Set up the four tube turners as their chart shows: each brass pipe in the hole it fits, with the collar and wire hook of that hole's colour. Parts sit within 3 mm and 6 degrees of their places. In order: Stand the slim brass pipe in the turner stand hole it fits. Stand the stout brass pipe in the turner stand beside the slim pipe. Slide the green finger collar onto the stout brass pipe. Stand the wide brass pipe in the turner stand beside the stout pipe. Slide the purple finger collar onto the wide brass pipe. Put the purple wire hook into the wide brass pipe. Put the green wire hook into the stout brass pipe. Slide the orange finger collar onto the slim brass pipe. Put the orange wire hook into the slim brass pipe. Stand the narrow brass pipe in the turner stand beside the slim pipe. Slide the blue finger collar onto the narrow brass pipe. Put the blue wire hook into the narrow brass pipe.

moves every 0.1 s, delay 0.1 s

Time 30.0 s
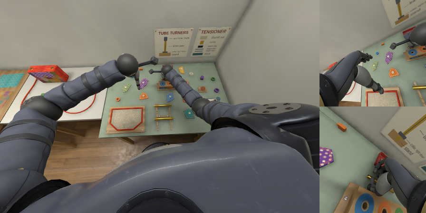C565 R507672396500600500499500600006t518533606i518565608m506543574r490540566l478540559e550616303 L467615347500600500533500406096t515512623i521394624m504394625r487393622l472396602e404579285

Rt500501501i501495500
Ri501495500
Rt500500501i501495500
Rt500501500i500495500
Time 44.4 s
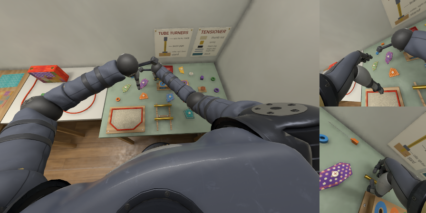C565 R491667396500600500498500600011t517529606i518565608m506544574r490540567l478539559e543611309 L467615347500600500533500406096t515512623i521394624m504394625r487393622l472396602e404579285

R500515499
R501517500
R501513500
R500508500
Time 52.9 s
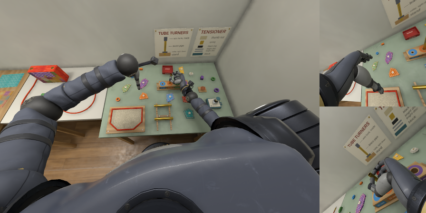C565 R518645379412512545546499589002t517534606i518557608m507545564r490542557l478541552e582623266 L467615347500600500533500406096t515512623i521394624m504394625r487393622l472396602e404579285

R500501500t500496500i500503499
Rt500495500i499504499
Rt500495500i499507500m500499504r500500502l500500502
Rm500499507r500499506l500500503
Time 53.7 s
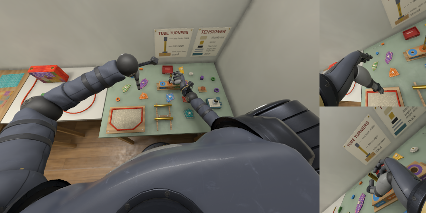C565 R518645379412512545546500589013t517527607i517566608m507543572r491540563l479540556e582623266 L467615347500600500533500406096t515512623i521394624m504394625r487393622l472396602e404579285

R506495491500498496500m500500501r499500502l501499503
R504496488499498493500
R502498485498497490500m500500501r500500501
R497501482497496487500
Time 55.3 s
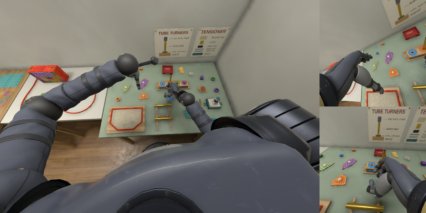C565 R508653351445581518517490598013t517527607i517566608m507543574r490540566l479539559e573626249 L467615347500600500533500406096t515512623i521394624m504394625r487393622l472396602e404579285

R486507481496494483500e499501513
R487509482496495483500e498501515
R488511483496495482500e491503512
R488512484496495482500e489503514
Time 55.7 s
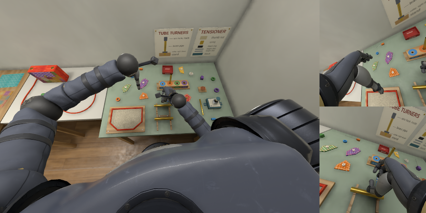C565 R503657342467594509507492599013t517527607i517566608m507543574r490540566l479539559e571627253 L467615347500600500533500406096t515512623i521394624m504394625r487393622l472396602e404579285

R488513485496495483500e493502519
R490512488496495486500e494501517
R493511491497496488500e491501511
R495508494498497491500
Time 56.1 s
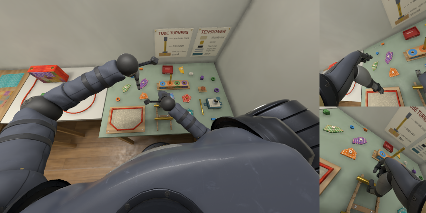C565 R499662335491600502498498600013t517527607i517566608m507543574r490540566l479539559e567628260 L467615347500600500533500406096t515512623i521394624m504394625r487393622l472396602e405579285

R496505495499498495500
R498502497499499498500
hold
hold
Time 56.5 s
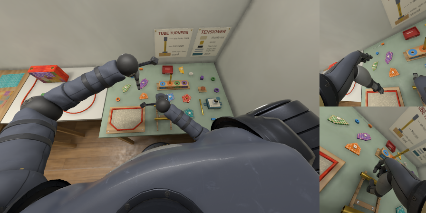C565 R498665333500600500495500600013t517527607i517566608m507543574r490540566l479539559e564628261 L467615347500600500533500406096t515512623i521394624m504394625r487393622l472396602e404579285

R500505501
R500510501
R500515500
R501518500500501500500
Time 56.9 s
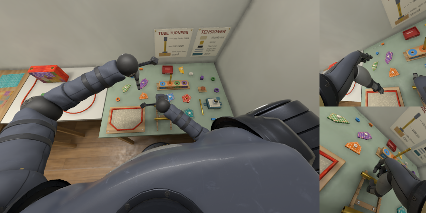C565 R498667333500600500495500600013t517527607i517566608m507543574r490540566l479539559e564628261 L467615347500600500533500406096t515512623i521394624m504394625r487393622l472396602e404579285

R501514500
R500508500
R500504500
hold
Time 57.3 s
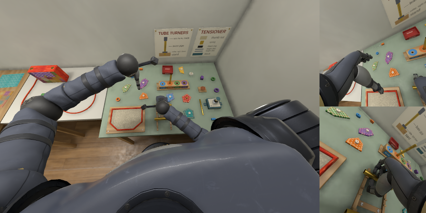C565 R498673334500600500496500600013t517527607i517566608m507543574r490540566l479539559e564628260 L467615347500600500533500406096t515512623i521394624m504394625r487393622l472396602e404579285

hold
Rt500504500i500495500
Rt500505500i501495500
Ri501495500
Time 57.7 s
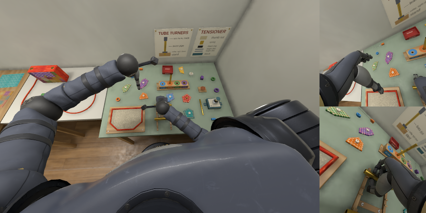C565 R498673334500600500496500600010t517529607i517564608m507543574r490540566l479539559e564628260 L467615347500600500533500406096t515512623i521394624m504394625r487393622l472396602e404579285

Rt500503500i501494500
Ri500495500
Rt500497499i500499499
Rt500500498i500498497m500500499r500500499l500500499
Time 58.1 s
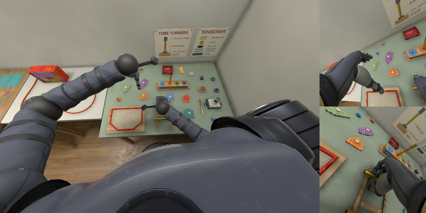C565 R498673334500600500496500600005t517532607i518559609m507543574r490540566l479539559e564628260 L467615347500600500533500406096t515512623i521394624m504394625r487393622l472396602e404579285

Rt501503498i501496497m500500497r500500497l500500497
R500499500l501500497
R500497500i501496499m500500497r500500497
R500494500t500503499i501495499m500500497r500500497l501501498
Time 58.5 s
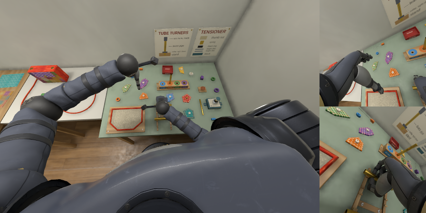C565 R498673334500600500496500600004t518532606i518559607m507543572r490540563l479539557e564628260 L467615347500600500533500406096t515512623i521394624m504394625r487393622l472396602e404579285

R500488500m500500497l500500498
R500481500t500503499i501494498m500500497r500500497l500500498
R499475500m500500497r500500497l500500498e504499511
R499473500e504499513
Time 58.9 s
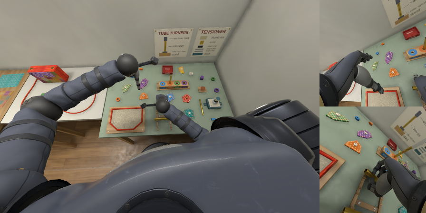C565 R498667333500600500496500600004t518533606i519559608m507543568r491540560l479539554e564628260 L467615347500600500533500406096t515512623i521394624m504394625r487393622l472396602e404579285

R500479500m500500497r500501498l500501498
R500486500
R500493500
R500497500m500501498r499501499l500501499
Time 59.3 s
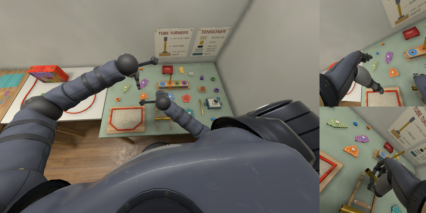C565 R498659334500600500496500600004t518533607i519559609m507543565r491540558l479540552e565628264 L467615347500600500533500406096t515512623i521394624m504394625r487393622l472396602e404579285

hold
hold
R502499502501501501500m500501499r500501499l500501499
R504496504502501503500
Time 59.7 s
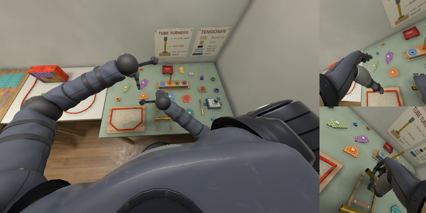C565 R498658334499600500496500600004t518533607i519559609m507544563r490541557l478541552e565628264 L467615347500600500533500406096t515512623i521394624m504394625r487393622l472396602e404579285

R507494508502502506500
R509492511503504509500r500502499
R513489514504506513500
R515488517505506515500
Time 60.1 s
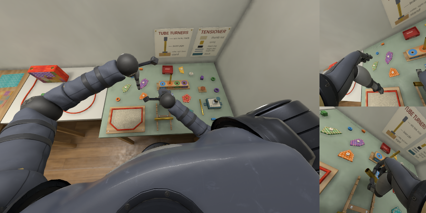C565 R501656338489599504501496600004t518533607i519559609m507545562r490543556l478542551e568628263 L467615347500600500533500406096t515512623i521394624m504394625r487393622l472396602e404579285

R517486519506506516500
R517486520505507517500
R517486520505508517500
R517486520506508517500
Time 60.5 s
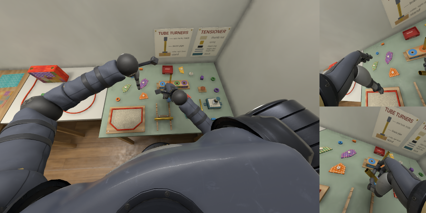C565 R507649347466593514513490599004t518533607i519559609m507545562r490543556l478542551e575626259 L467615347500600500533500406096t515512623i521394624m504394625r487393622l472396602e404579285

R517486519506507517500
R517486519506507517500e512495494
R517487520506507517500e509496494
R517487520505507517500
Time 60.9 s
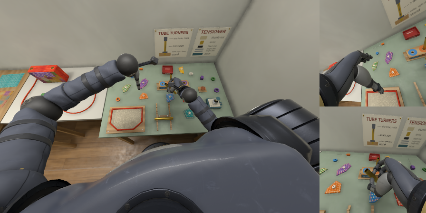C565 R514643356446580526526487596004t518533607i519558608m507545562r490543556l478542551e580624256 L467615347500600500533500406096t515512623i521394624m504394625r487393622l472396602e404579285

R516487520505507517500
R516487519506507517500
R515488519506508517500
R515489519505508517500
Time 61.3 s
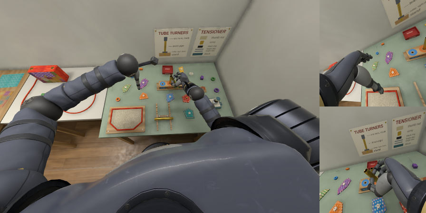C565 R521637365431561538539488591004t518533607i519558608m507545562r490543556l478542551e582623253 L467615347500600500533500406096t515512623i521394624m504394625r487393622l472396602e404579285

R515492519506507518500
R515497519506507517500
R514503518505507516500
R512507517505507516500
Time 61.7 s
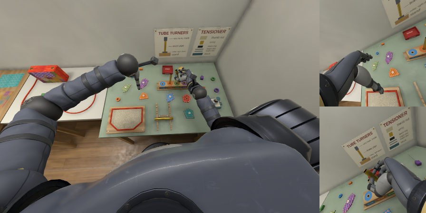C565 R527633373423538550552492585004t518533607i519558608m507545562r490543556l478542551e579625253 L467615347500600500533500406096t515512623i521394624m504394625r487393622l472396602e404579285

R510510514504506514500
R508511510503505511500
R506509507503504507500
R503506504502503504500
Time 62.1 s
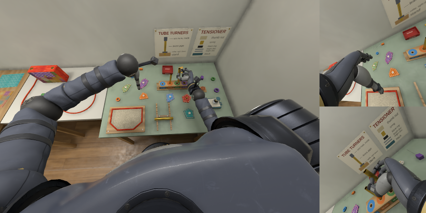C565 R531637379421520558559498581004t518533607i519558608m507545562r490543556l478542551e574626254 L467615347500600500533500406096t515512623i521394624m504394625r487393622l472396602e404579285

R501503502501501502500
hold
hold
hold
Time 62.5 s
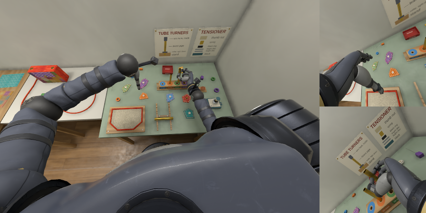C565 R531638380422517560561498580004t518533607i519558608m507545562r490543556l478542551e573626255 L467615347500600500533500406096t515512623i521394624m504394625r487393622l472396602e404579285

R500500500500500502500
R500502500501500504500
R500503500502500505500
R500503500503500506500
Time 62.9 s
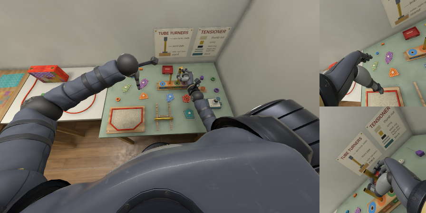C565 R531639380421514560561500580004t518533607i519558608m507545562r490543556l478542551e573626255 L467615347500600500533500406096t515512623i521394624m504394625r487393622l472396602e404579285

R500503499503500505500
R500503499502500504500
hold
hold
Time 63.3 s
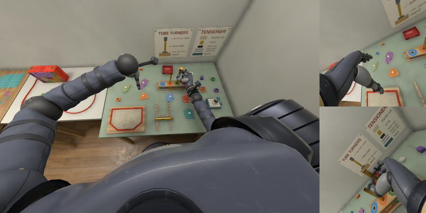C565 R531640380420506560561501580004t518533607i519558608m507545562r490543556l478542551e574626256 L467615347500600500533500406096t515512623i521394624m504394625r487393622l472396602e404579285

hold
R500501500
R500503500
R499506500
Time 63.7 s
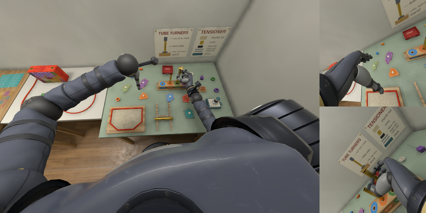C565 R531640380420506560561501580004t518533607i519558608m507545562r490543556l478542551e574626256 L467615347500600500533500406096t515512623i521394624m504394625r487393622l472396602e404579285

R499508500501500501500
R500508500
R500507500500500500500
R500505500
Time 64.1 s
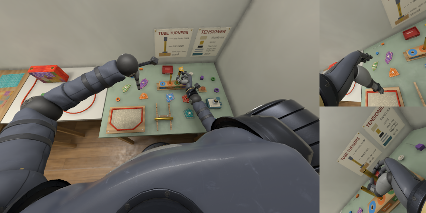C565 R531643380420505560561501580004t518533607i519558608m507545562r490543556l478542551e574626257 L467615347500600500533500406096t515512623i521394624m504394625r487393622l472396602e404579285

R500503500
R500501500
hold
R500500500
hold
R500501500
R500503500
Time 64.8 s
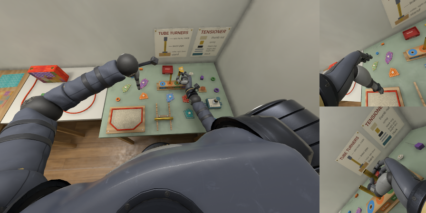C565 R531645380420505560561501580004t518533607i519558608m507545562r490543556l478542551e574626257 L467615347500600500533500406096t515512623i521394624m504394625r487393622l472396602e404579285

R500506500
R500510500
R500512499i500496497
R500510499t500501499i500498499
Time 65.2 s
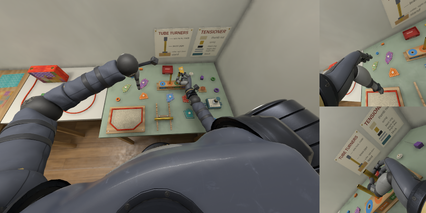C565 R531647381420505560561501580004t518533607i519558608m507545562r490543556l478542551e574626258 L467615347500600500533500406096t515512623i521394624m504394625r487393622l472396602e404579285

R500506500t500499500i500501500
R500503500t500497500i500502500
Rt500496502i500503500
Rt500495501i500504500
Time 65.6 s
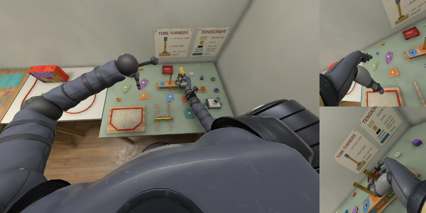C565 R531650380420505560561501580007t518531607i518560609m507545562r490543556l478542551e574626259 L467615347500600500533500406096t515512623i521394624m504394625r487393622l472396602e404579285

Rt499494501i499508500m500499505r500498504l500498504
Rt499497499i499506499m500498507l500499503
Rm500499508r500498507l501498506
R502499499t500501499m500500506r500499504l500500503
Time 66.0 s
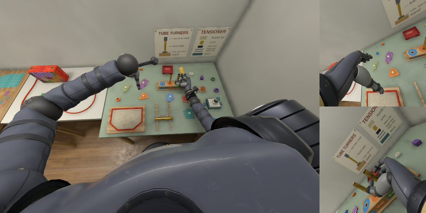C565 R531650380420505560561501580016t517525608i518567608m507544567r490542559l478541553e574626259 L467615347500600500533500406096t515512623i521394624m504394625r487393622l472396602e404579285

R507498498499501499500m500500505r500500504l500500503
R514496497497502498500r500500502l500500502
R522495496495503497500r500500502
R526495496494504496500r500500502
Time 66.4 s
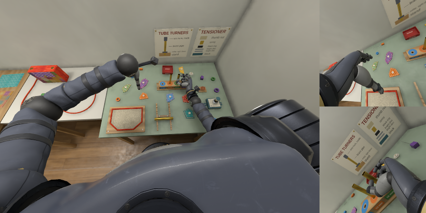C565 R534650380421508561562502579015t517526607i517568608m507543574r490541564l478540557e575626257 L467615347500600500533500406096t515512623i521394624m504394625r487393622l472396602e404579285

R522498498494504496500l500500501
R515499499496503498500r500499501
R507500500498502499500
Rl501499501
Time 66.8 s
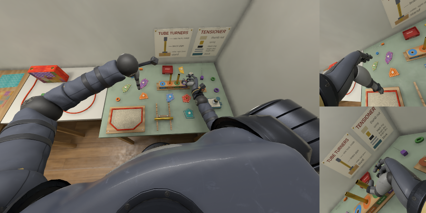C565 R544649379425516564566505575015t517526607i517568608m507543574r490541566l478540559e577625253 L467615347500600500533500406096t515512623i521394624m504394625r487393622l472396602e404579285

hold
hold
Ri500500501
Rt500496506i498505508
Rt500485515i497518516
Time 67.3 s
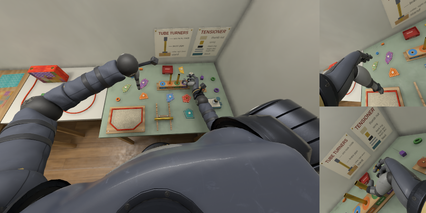C565 R544649379426517565567505574015t517526607i517568608m507543574r490540566l479539560e576625253 L467615347500600500533500406096t515512623i521394624m504394625r487393622l472396602e404579285

Rt500473517i498530515
Rt501468510i500530507
Rt498476502
hold
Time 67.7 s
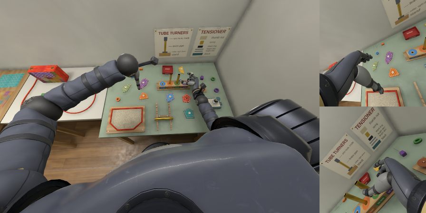C565 R544649379426517565567505574062t518496625i515602625m507543574r490540566l479539560e576625253 L467615347500600500533500406096t515512623i521394624m504394625r487393622l472396602e404579285

hold
hold
R503500501499501499500t500509501i500495501
R507501502497502498500t500511501i500489501
R513502503495503497500t500514501i500488501
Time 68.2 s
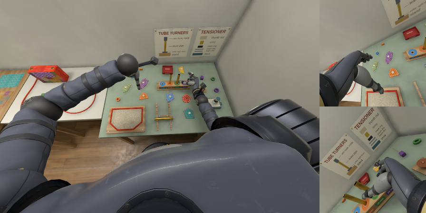C565 R545649379427518566567505574065t516493624i515602625m507543574r490540566l479539560e576625253 L467615347500600500533500406096t515512623i521394624m504394625r487393622l472396602e404579285

R519502504493505496500t500512500i500487500
R525503506491507494500t500512500i500487500
R529505507489508492500t500513500i500487500e491503504
R532505508488508492500t500502500i500496500e493503508
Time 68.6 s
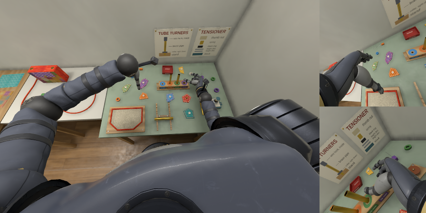C565 R554651382434531568574509567041t516508624i515585625m507543574r490540566l479539560e573626253 L467615347500600500533500406096t515512623i521394624m504394625r487393622l472396602e404579285

R534505508487509492500t500506500i500495500m500500499r500500499l500500499e492503511
R534506509487509492500t500501500m499500500r499500500l500499500
R534506509487509491500t500503500i500495500l500500501
R534505509487509491500t500503500i500496500m500500501r500500501l500500501
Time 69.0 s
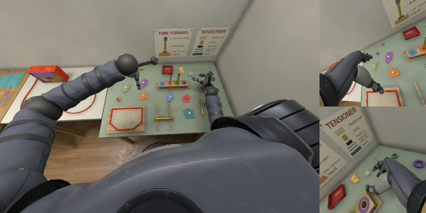C565 R570654385448551568583511555032t516514625i515578625m506543574r490540566l479539559e571627257 L467615347500600500533500406096t515512623i521394624m504394625r487393622l472396602e404579285

R533505509487510491500t500504500
R533505510487510492500t500501500
R533506510487509492500t500506499i500494499m500500498r500501498l500500498
R534506510487509491500t500502500i500498500m499500500r500501500l500500499
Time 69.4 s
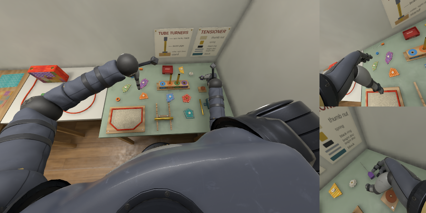C565 R585657389464569562591510541028t516517625i515575625m506543574r490540566l479539560e569627267 L467615347500600500533500406096t515512623i521394624m504394625r487393622l472396602e404579285

R534506509487509491500t500506499i501495499m500500498r500500498l500500499e506493529
R533506509487509492500t499499500i499503500m500500501r500500501l500500501e507491530
R531505509488509492500e506490530
R526504508490507493500i499504501
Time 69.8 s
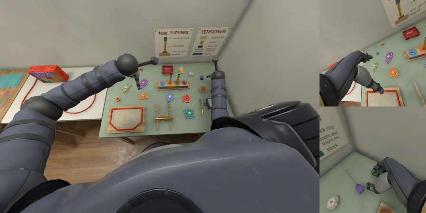C565 R600661392481584551596505527023t515520624i515572625m506543573r490540565l478539559e571624279 L467615347500600500533500406096t515512623i521394624m504394625r487393622l472396602e404579285

R520504506492506494500
R515503505494504496500l501500500
R509502503496503498500
R505500501
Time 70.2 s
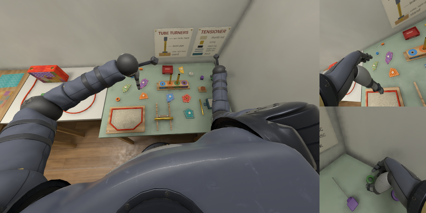C565 R609662395491590542598501520026t515519624i515576626m506543574r490540566l479539560e573620289 L467615347500600500533500406096t515512623i521394624m504394625r487393622l472396602e404579285

hold
hold
hold
R500505500
R500511500
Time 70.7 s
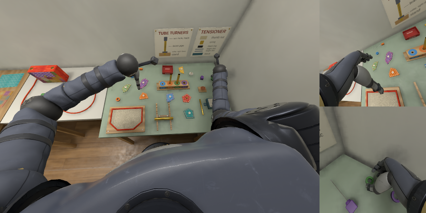C565 R610662395492591542598500519026t515519624i515576626m506543574r490540566l479539560e573620290 L467615347500600500533500406096t515512623i521394624m504394625r487393622l472396602e404579285

R499515500500500499500
R500517500
R500514500
R500508500
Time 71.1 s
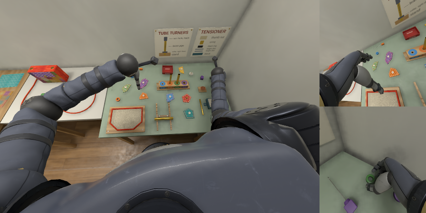C565 R610668395493591542598499519026t515519624i515576626m506543574r490540566l479539560e572620291 L467615347500600500533500406096t515512623i521394624m504394625r487393622l472396602e404579285

R500503500
hold
Rt500504500i500495500
Ri500494500
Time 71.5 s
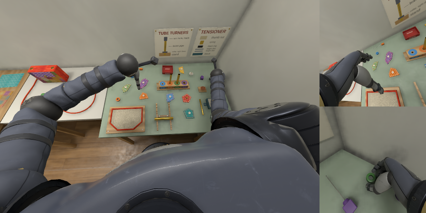C565 R610671395493591542598500519026t515519624i515575626m506543574r490540566l479539560e572620291 L467615347500600500533500406096t515512623i521394624m504394625r487393622l472396602e404579285

Rt500505500i500494500
Rt500504500i500494500
Rt500504500i500494500
Rt499500500i500498499
Rt500504499i501494498m500500499r500500499l500500499
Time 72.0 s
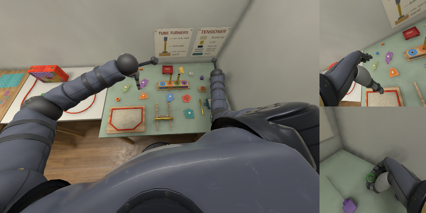C565 R610671395493591542598499519019t516523624i515569626m506543574r490540566l479539560e572620291 L467615347500600500533500406096t515512623i521394624m504394625r487393622l472396602e404579285

Rt500509498i501491497m500500497r500500497l500500497
Ri501491498l501500497
R500498500t500508499i501493499m500500497r500500497
R500495500t500505499i500496499m500500497r500500497l501500497
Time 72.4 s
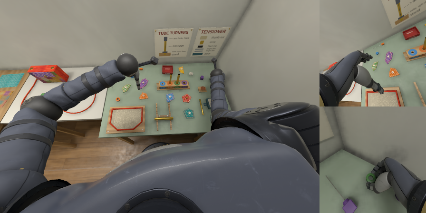C565 R610671395493591542598499519018t516523624i515567625m506543572r490540564l479539557e572620291 L467615347500600500533500406096t515512623i521394624m504394625r487393622l472396602e404579285

R500488500t500504500i500497500m500500497
R500483500m500500497r500501498l500501498
R500483500
R500487499t501503499
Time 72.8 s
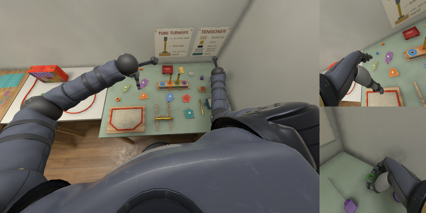C565 R609666395493591542598499519018t515523624i515568626m506543568r490540561l479539555e572620290 L467615347500600500533500406096t515512623i521394624m504394625r487393622l472396602e404579285

R500493499
R500498500
hold
hold
